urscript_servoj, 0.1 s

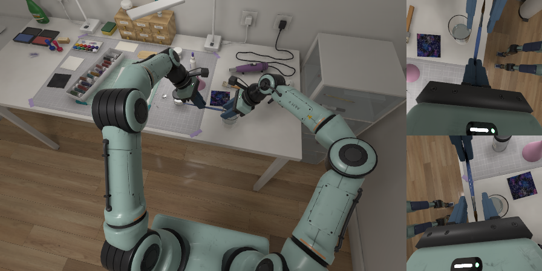R joints 20 59 57 76 140 -58 -55, 501 22 173, 1 57 -82, 100 -2 -1, 36. L joints -7 40 -14 74 21 66 75, 502 122 190, -1 -49 -87, -100 2 0, 5. Torso joints 335. Camera 19 13 841, 47 10 -88, 20 -98 0
servoj([0.3433, 1.0337, 1.0013, 1.3333, 2.4468, -1.0180, -0.9589]) # right
rq_move(157) # right
servoj([-0.1278, 0.7036, -0.2509, 1.2834, 0.3656, 1.1482, 1.3168]) # left
rq_move(241) # left
set_torso([0.335])

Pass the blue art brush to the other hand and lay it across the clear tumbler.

rq_move(255) # right
rq_move(255) # left
